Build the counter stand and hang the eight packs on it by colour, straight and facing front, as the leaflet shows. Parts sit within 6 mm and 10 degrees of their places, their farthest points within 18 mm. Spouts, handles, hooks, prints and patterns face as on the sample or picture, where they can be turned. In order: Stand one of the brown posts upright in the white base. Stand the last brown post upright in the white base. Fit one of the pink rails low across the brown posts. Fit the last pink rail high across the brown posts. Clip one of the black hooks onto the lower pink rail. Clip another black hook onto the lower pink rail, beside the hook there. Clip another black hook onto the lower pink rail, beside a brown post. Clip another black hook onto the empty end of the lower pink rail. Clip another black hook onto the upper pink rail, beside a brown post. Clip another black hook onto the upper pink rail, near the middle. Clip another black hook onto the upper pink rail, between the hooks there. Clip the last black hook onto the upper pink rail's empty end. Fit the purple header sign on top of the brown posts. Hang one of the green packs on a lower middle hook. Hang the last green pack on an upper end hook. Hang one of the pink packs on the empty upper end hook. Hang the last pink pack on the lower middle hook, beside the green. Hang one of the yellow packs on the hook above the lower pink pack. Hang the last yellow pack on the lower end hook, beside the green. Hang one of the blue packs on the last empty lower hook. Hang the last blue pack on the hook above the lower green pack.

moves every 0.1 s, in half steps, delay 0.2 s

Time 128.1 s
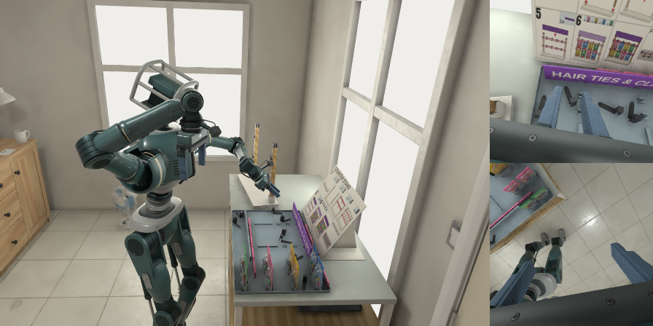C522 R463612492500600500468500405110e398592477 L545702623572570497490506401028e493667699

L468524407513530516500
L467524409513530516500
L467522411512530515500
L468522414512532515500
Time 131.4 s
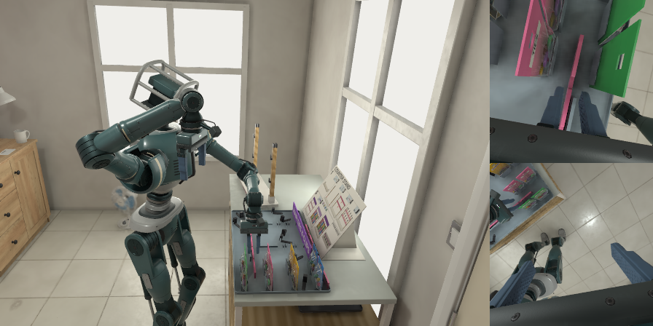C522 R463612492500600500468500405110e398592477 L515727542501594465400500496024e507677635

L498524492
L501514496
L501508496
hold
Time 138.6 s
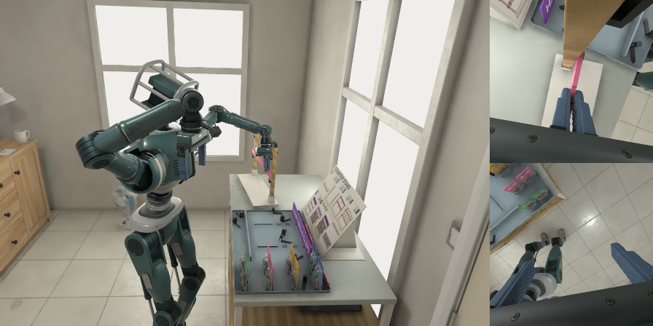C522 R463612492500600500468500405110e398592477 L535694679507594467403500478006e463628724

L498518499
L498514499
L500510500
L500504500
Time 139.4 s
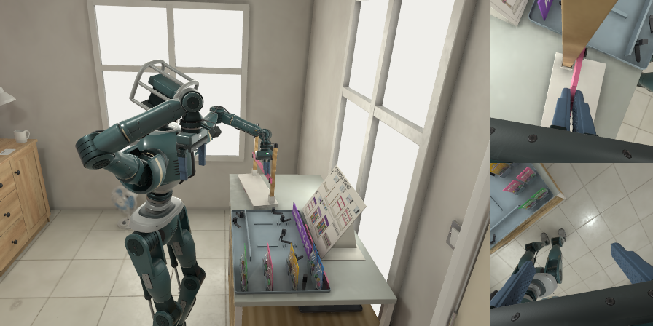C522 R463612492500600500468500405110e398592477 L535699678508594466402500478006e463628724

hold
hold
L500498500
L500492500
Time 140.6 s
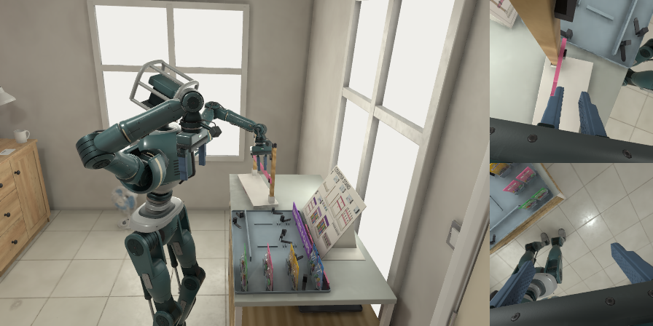C522 R463612492500600500468500405110e398592477 L524690676508594467402500478024e453620724

L415480480e429466492
L427484483
L445488485
L465492491
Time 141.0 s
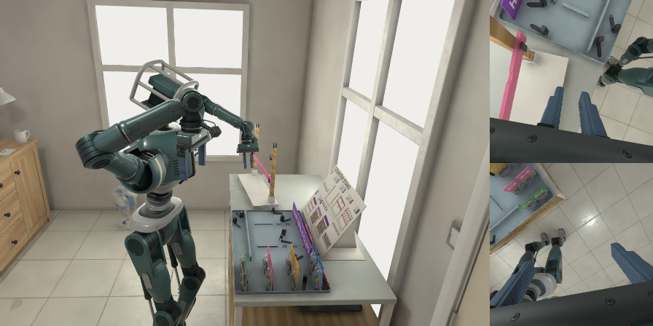C522 R463612492500600500468500405110e398592477 L506686672508594467403501478024e438612723

L482494495
hold
hold
hold
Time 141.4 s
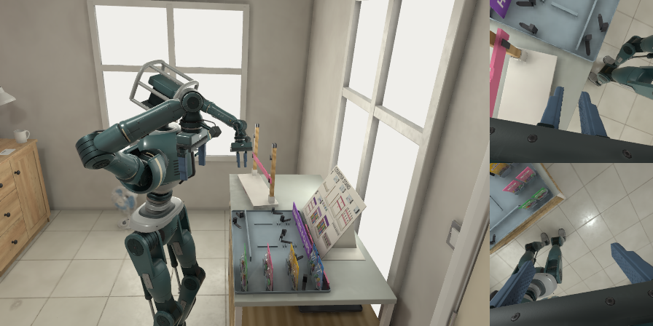C522 R463612492500600500468500405110e398592477 L501685670508594466403500478024e433610722

B501498499
B503495497
B505490494
B508484491
B511479487
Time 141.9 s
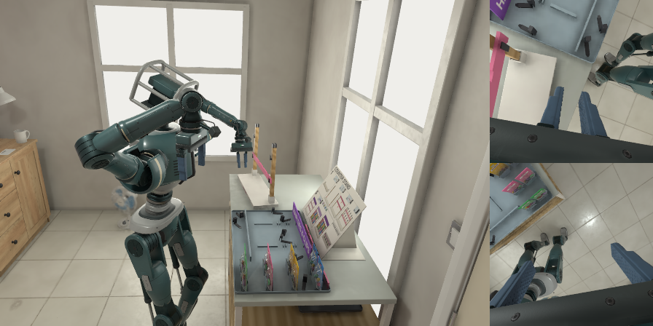C522 R462612490500600500467500406110e398592475 L502685667508594466402500479024e435610719

B514474484
B516471482
L500500500 B518467481
B518465480
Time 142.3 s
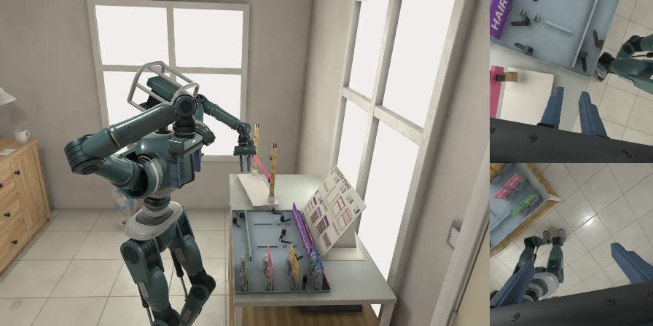C522 R459612476500600500463500407110e394592464 L507685651506594466401500483024e442610706

B519464478
B520463477
B520463477
B519463478
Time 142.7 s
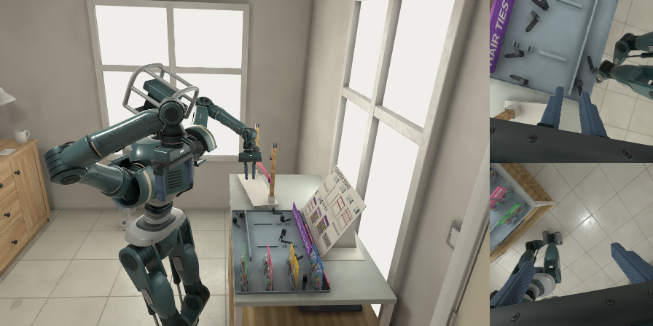C522 R453612456500600500457500410110e388592448 L512685628504594466401500489024e451610687

B518465479
B517468481
B515471483
B513476485
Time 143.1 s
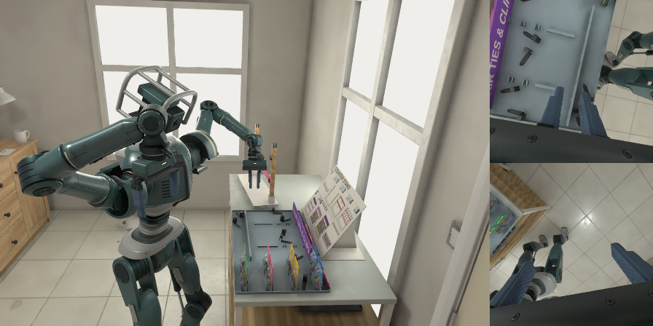C522 R447612436500600500451500413110e381592433 L516685605502594465400500496024e459610668

B511480487
B509485490
B506490494
B502495498
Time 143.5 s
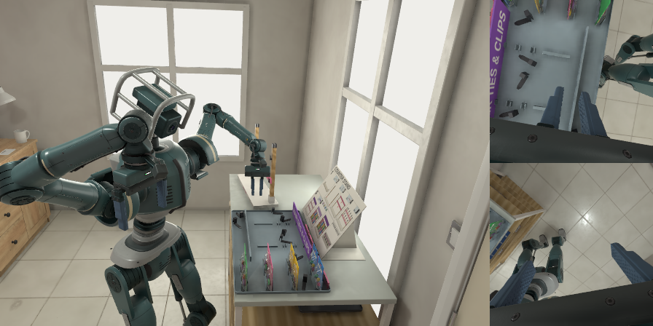C522 R442612425500600500448500415110e376592424 L518685590500594465400500500024e464610656

hold
hold
hold
hold
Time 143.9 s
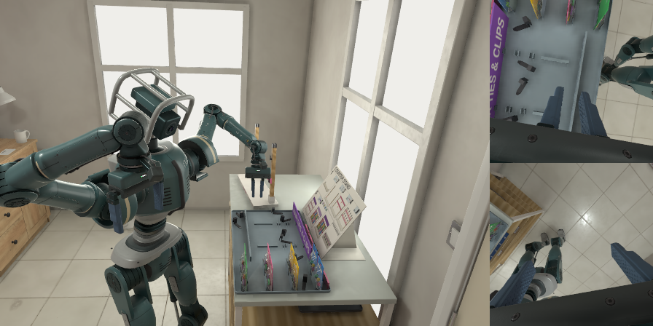C522 R441612424500600500448500415110e375592423 L518685589500594465400500500024e464610654

hold
hold
L508504496502500501504
L518508490503500499500
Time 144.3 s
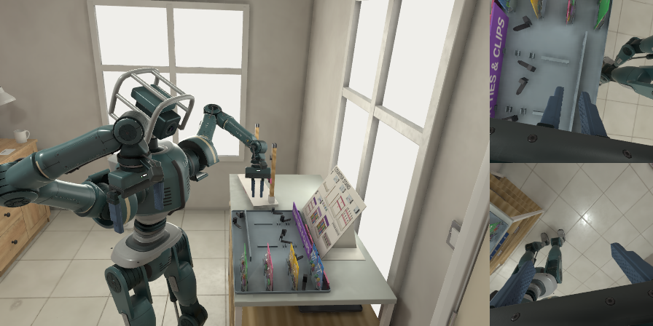C522 R442612424500600500448500415110e375592423 L518685589500594465400500500024e464610654

L538516482506500499500
L554524476509498501496
L570532467512498500500
L581536460513498502500
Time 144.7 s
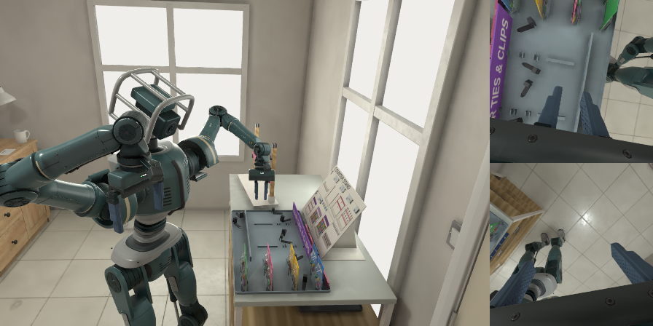C522 R441612424500600500448500415110e375592423 L526688586500595469400500500025e475614653

L585536458514498500500
L585536458514498500500
L585538458513498499500
L585538458513498499500
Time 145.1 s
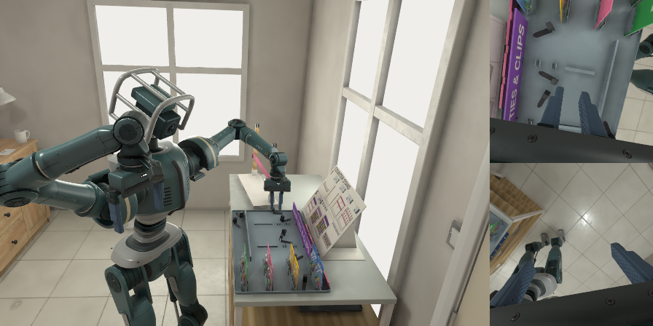C522 R442612424500600500448500415110e375592423 L543696577499598479400499498024e498631647

L587536459514498500500
L588536457516498498500e569570416
L588536457516498498500e564552410
L587536459516498498500e554546406
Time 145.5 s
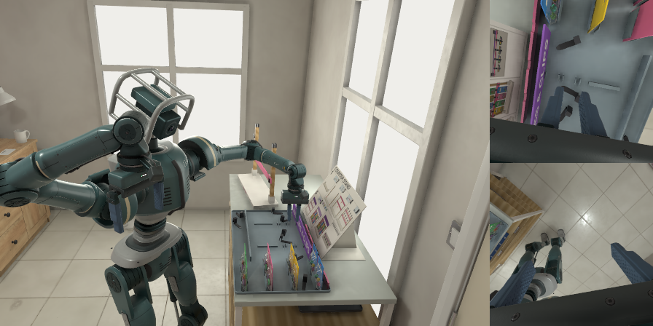C522 R442612424500600500448500415110e375592423 L561704568499599489400499497024e514651631

L576540464513498499500e544536411
L566544469511500498500
L550544478508500498500
L533540486
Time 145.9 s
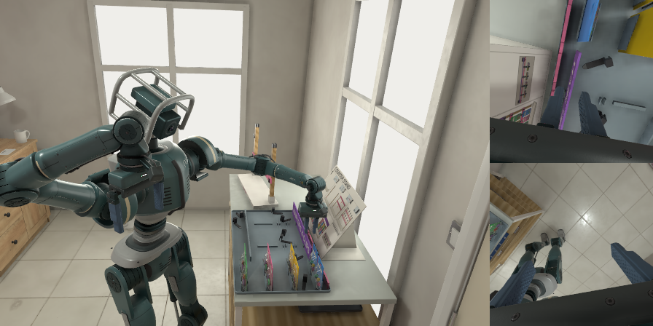C522 R442612424500600500448500415110e375592423 L577713560499600499400499495024e524659612

L518530495502500497500
L507520500
L501510503
hold
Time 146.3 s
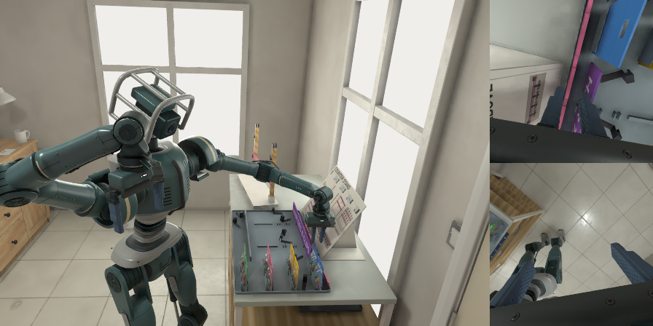C522 R442612424500600500448500415110e375592423 L582720558500600501400500495024e525661606

L500500500
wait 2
L500504500
L500510500
L500524500
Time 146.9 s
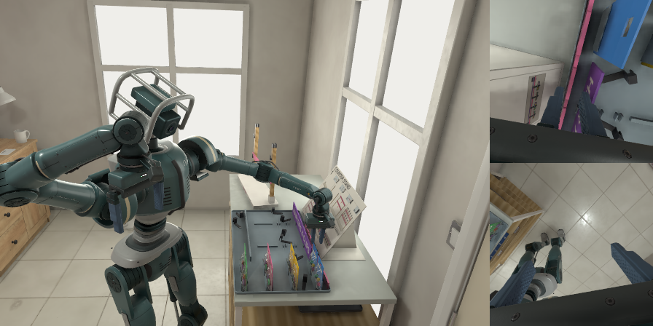C522 R442612424500600500448500415110e375592423 L582721558500600501400500495024e525662607

L502534501
L499540502
L500538500
L500532500
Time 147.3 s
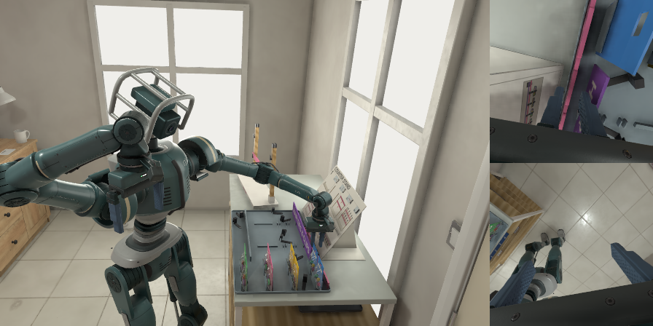C522 R442612424500600500448500415110e375592423 L582727558500600501400500495024e525664606

L500526500
L500516500
L500508500
hold
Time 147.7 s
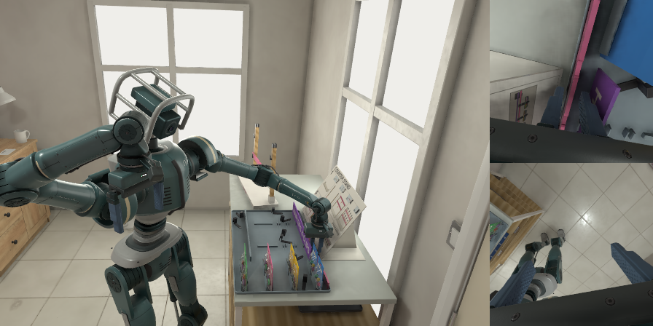C522 R442612424500600500448500415110e375592423 L582733558500600501400500495024e524666604

hold
L500500500500500500476
hold
hold
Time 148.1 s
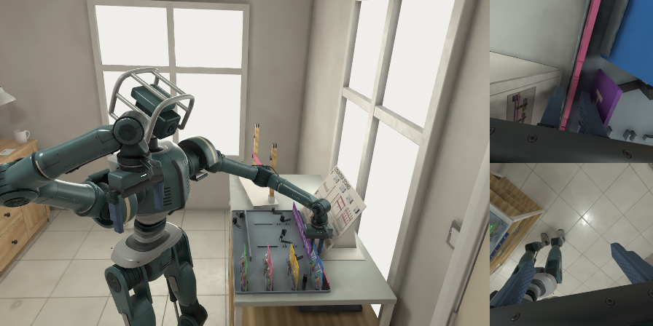C522 R442612424500600500448500415110e375592423 L582733558500600501400500495022e524666604

hold
hold
hold
hold
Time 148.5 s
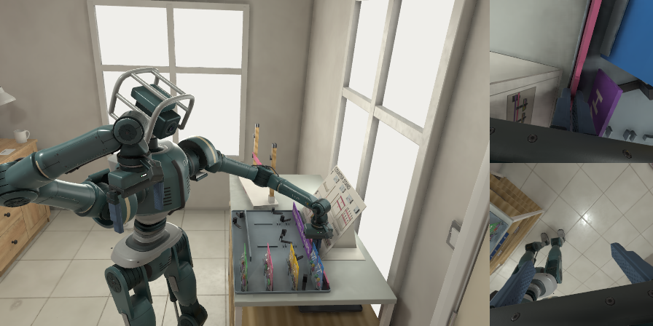C522 R442612424500600500448500415110e375592423 L582733558500600501400500495005e524666604

hold
L500492500
L500482500
L502464501
L500450500
L500436500
L500426500
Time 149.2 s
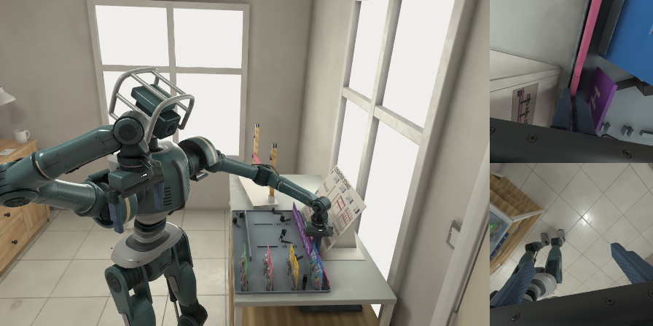C522 R442612424500600500448500415110e375592423 L582728558500600501400501495005e525663606

L496422499
L488420500
L476418501
L463416502501498503500
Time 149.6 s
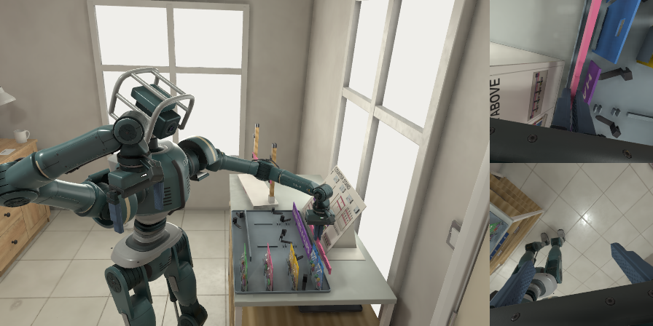C522 R442612424500600500448500415110e375592423 L581712558501600501400501495005e526658609

L451416509
L444414516500498500500
L441418528500498500500
L439422539499496502500
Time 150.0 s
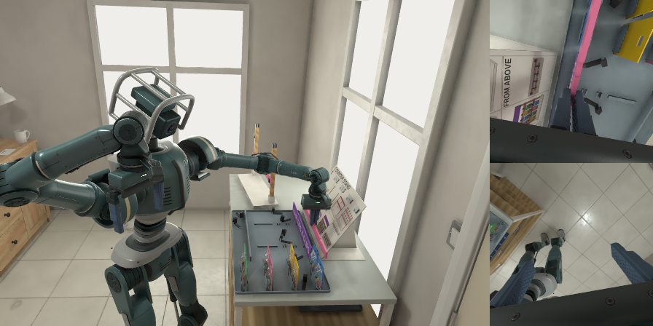C522 R442612424500600500448500415110e375592423 L573694559500600501400500494005e524652616

L441430550
L443436561501498503500
L446444572501498503500
L448450579
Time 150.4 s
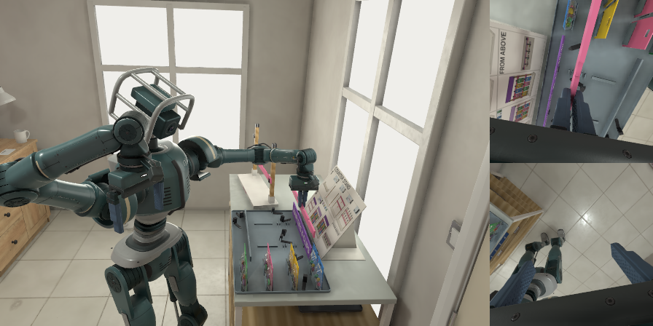C522 R442612424500600500448500415110e375592423 L560678568500600500400500492005e518645628

L451456585500496500500
L453462589
L457468594502496501500
L461472596
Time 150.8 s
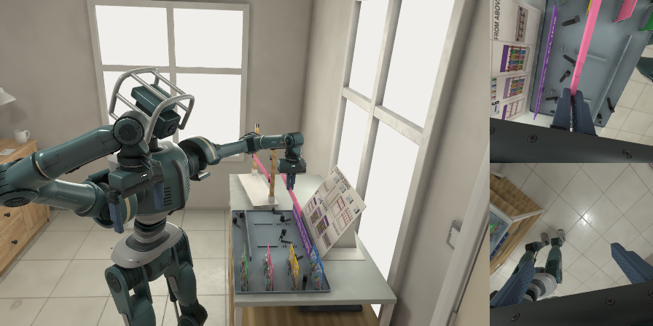C522 R442612424500600500448500415110e375592423 L550668585500600500401500489005e504635643

L462476597499498502500
L461478599499498502500e401456538
L463480600500496500500
L467484601e407460518
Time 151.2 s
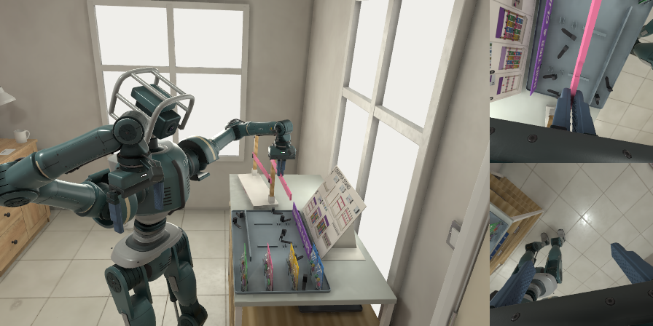C522 R442612424500600500448500415110e375592423 L541662606499600500401499488005e483624653

L468486603e410456510
L469488602502498501500
L469490602500496500500
L471490603500496500500
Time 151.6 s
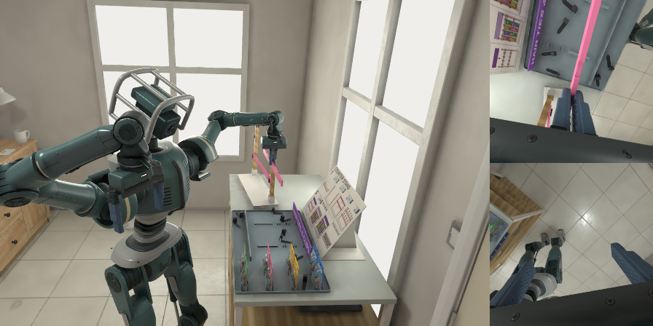C522 R442612424500600500448500415110e375592423 L534658628499600500401499486005e464616656

L472492604
L471494606502498501500
L472494604502496501500
L472494604
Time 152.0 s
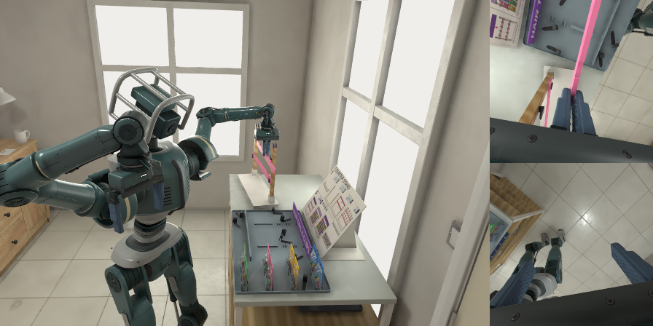C522 R442612424500600500448500415110e375592423 L527657650499600500401499484005e453615656

L472496604501498498500
L474498605501498498500e494508501
L474498605502496501500e506506502
L475498603e516500501
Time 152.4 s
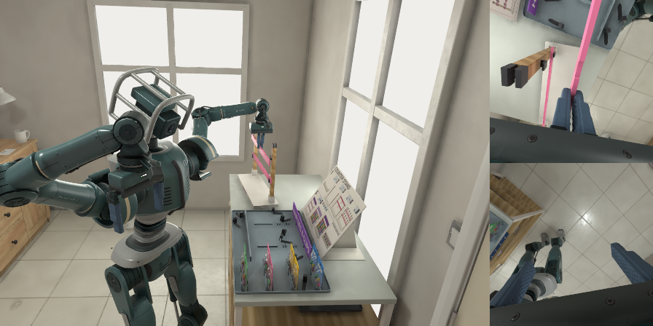C522 R442612424500600500448500415110e375592423 L521655672499600500402499482005e450616656

L480498599503498499500e522502503
L485500596503498499500
L502502580
L522504562502498501500
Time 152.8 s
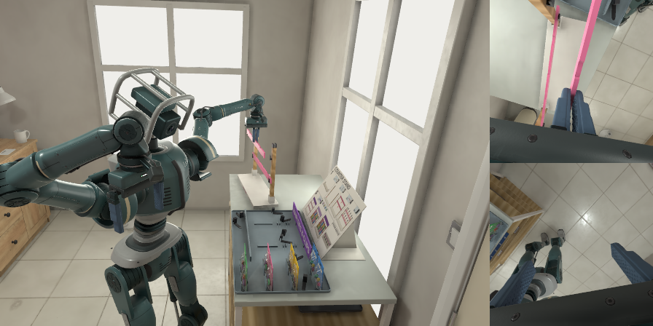C522 R442612424500600500448500415110e375592423 L516655694499600500402499480005e455616656

L539506540
L545506522
L537506510
L524504504
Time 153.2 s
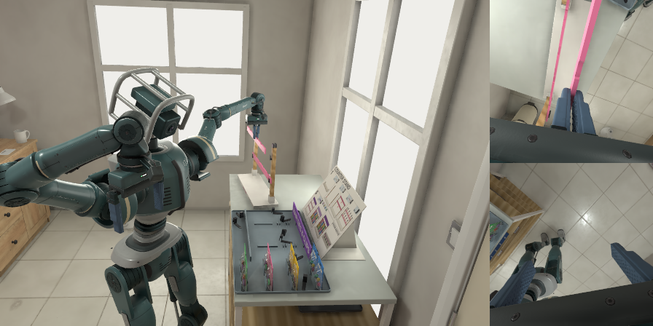C522 R442612424500600500448500415110e375592423 L520656706498600500402499478005e469617656

hold
L504500501
hold
hold
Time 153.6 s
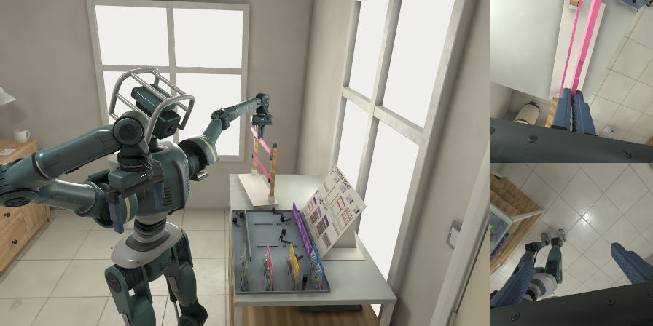C522 R442612424500600500448500415110e375592423 L525656707498600501402499479005e473617655

L503502499
L507504500
L512506503
L515508503
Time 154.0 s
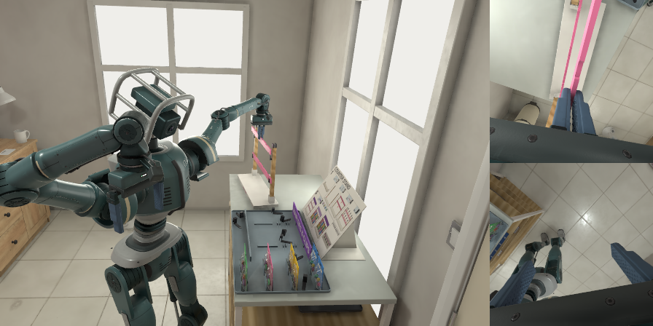C522 R442612424500600500448500415110e375592423 L525657707499600501402499479005e474617655

L513512502
L508514503
L503518502
L500520500
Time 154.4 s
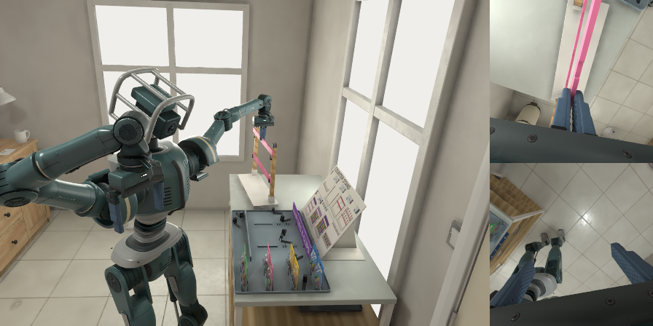C522 R442612424500600500448500415110e375592423 L528659708498600501402499479005e477618654

L501522498
L500522500
L498516499
L498510499
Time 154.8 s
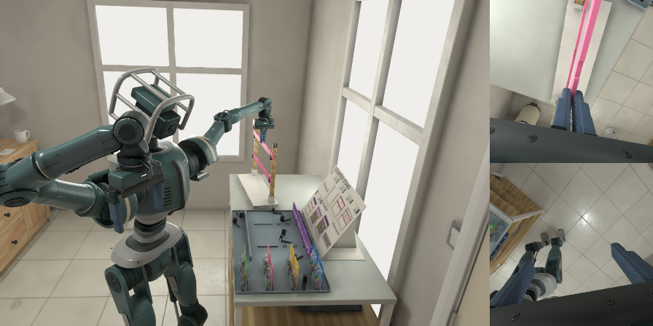C522 R442612424500600500448500415110e375592423 L528663708498600501402499479005e476620655

hold
hold
hold
L500502500500500500513
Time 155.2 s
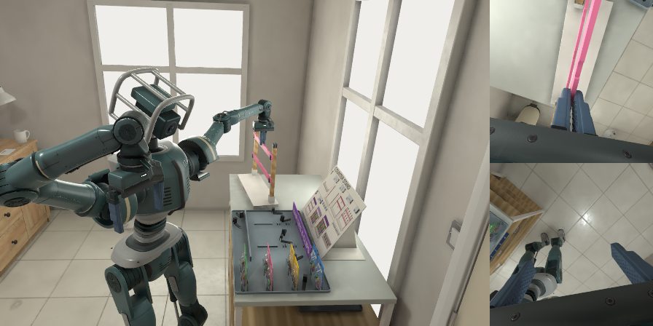C522 R442612424500600500448500415110e375592423 L528665708499600501402499479005e475621655

hold
hold
hold
L499496502
L500490500
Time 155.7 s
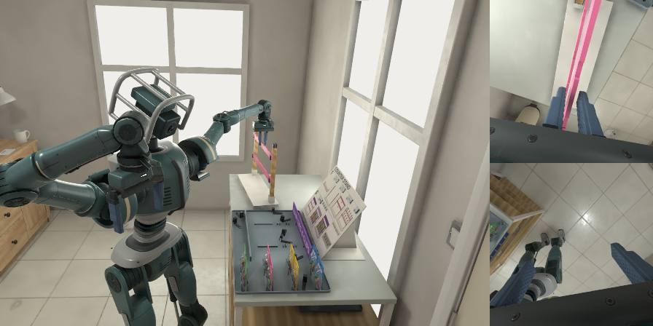C522 R442612424500600500448500415110e375592423 L528665708499600501402499479018e475621655

L494484498
L482476495
L464472489
L448474478499496502500
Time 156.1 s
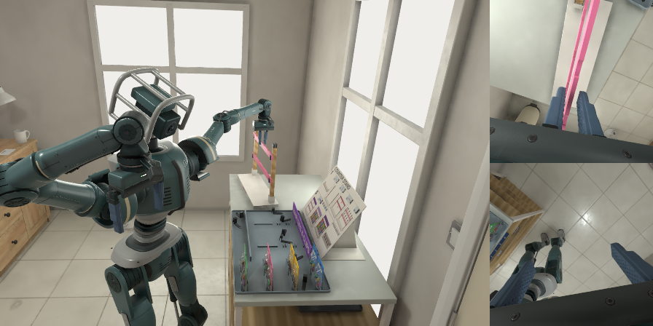C522 R442612424500600500448500415110e375592423 L527663707499600501402499479018e473619655

L447482460498490503516
L461490439497484505500
L482496419496476509500e448478495
L504498402496470514500e477474492
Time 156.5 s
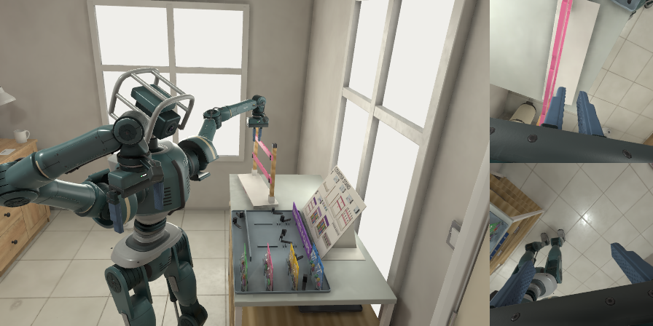C522 R441612424500600500448500415110e375592423 L517658701497600500404498474022e458616656

L517500394495466516500
L523502393496464514500
L524502394496464514500e515466488
L526502395497464515500e526462486
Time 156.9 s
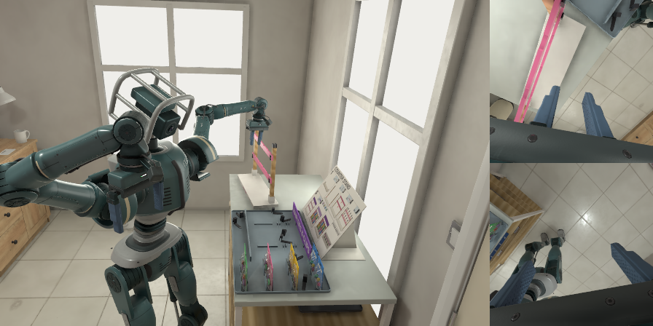C522 R442612424500600500448500415110e375592423 L518658680489599496412488453034e455611655

L526506395499464516500
L528510396499464516500
L527512401499464516500
L529518404499464516500
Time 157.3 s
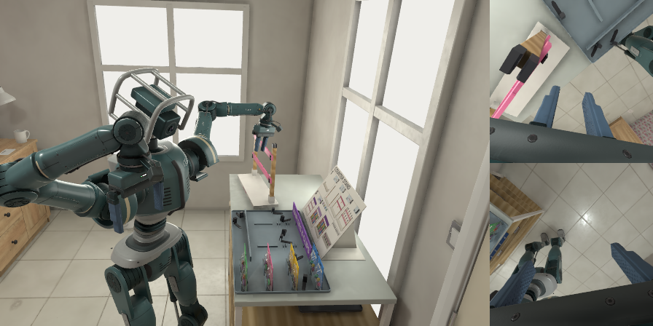C522 R442612424500600500448500415110e375592423 L523659658480598492429480432034e461605653

L530526410501466517500
L532534418502466518500
L536544428503466517500
L539554437505466518500
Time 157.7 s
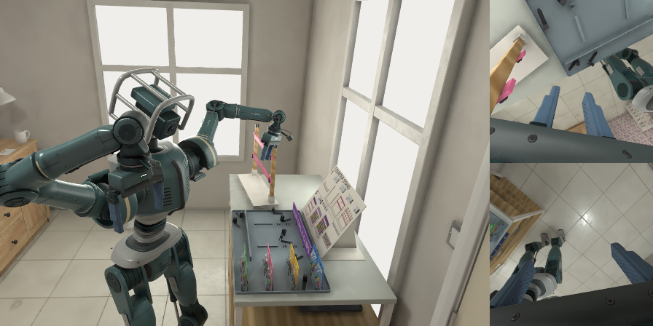C522 R442612424500600500448500415110e375592423 L529664638471595487452473417034e472606651

L539562451505466518500
L537568465507466519500
L537572476507468519500
L538576486508468520500
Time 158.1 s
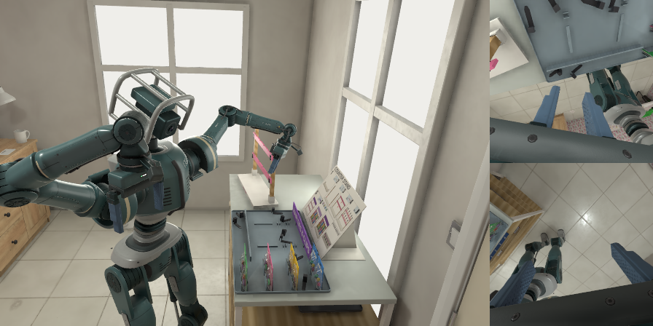C522 R442612424500600500448500415110e375592423 L537676626462591482478472407034e487614649

L537578495508468520500
L534576499508470520500
L532574502511470519500
L531572504513470520500
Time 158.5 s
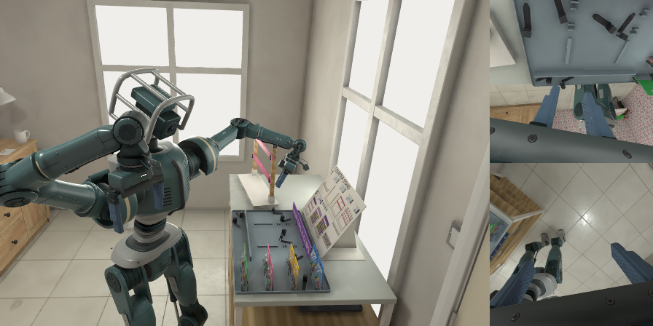C522 R442612424500600500448500415110e375592423 L545692624454586477504477403034e499631646

L531570504513472520500e546586456
L528566504513472520500
L527556503513474520500
L519550503511478519500
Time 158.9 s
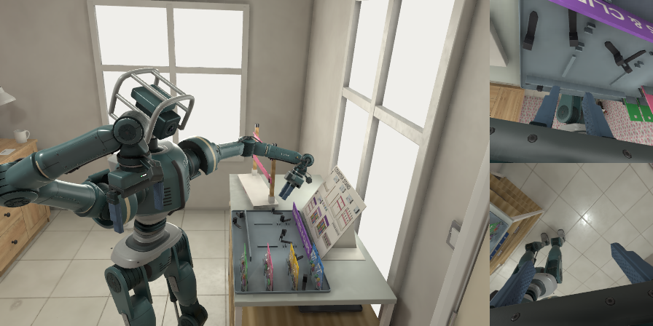C522 R442612424500600500448500415110e375592423 L551707624446580474528488405034e509650637

L515540503509484515500e544522436
L511524502506490509500e533504453
L508510503505494503500
L503504502
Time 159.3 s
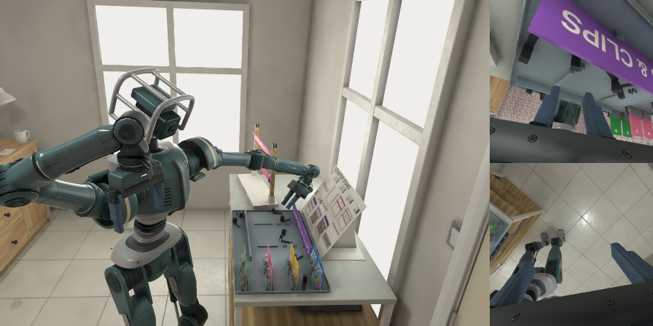C522 R442612424500600500448500415110e375592423 L555717625440575471543500410034e518656624

hold
hold
hold
L498506499
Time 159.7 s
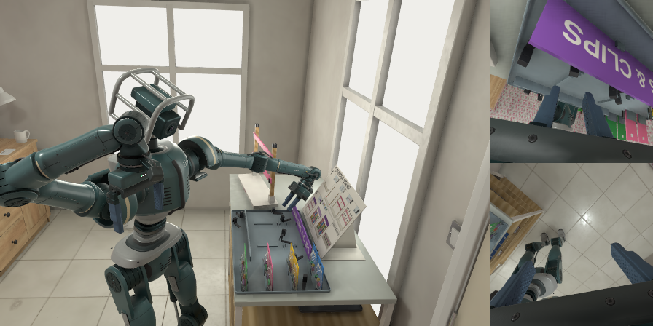C522 R442612424500600500448500415110e375592423 L556718625440575471545501411034e519657622

L497512498
L493522496
L492530495
L492532495
L493530496
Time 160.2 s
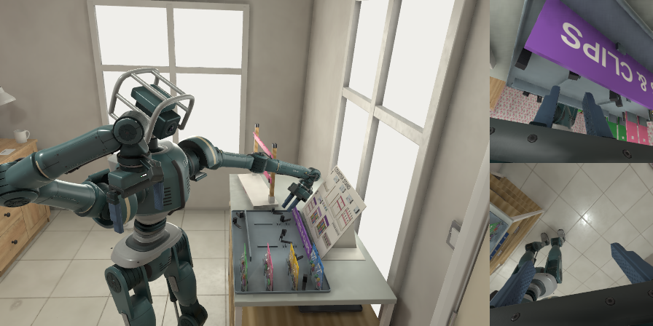C522 R442612424500600500448500415110e375592423 L555721624440575471545501411034e518658623

L493528496
L492524497
L494518498
L498510499
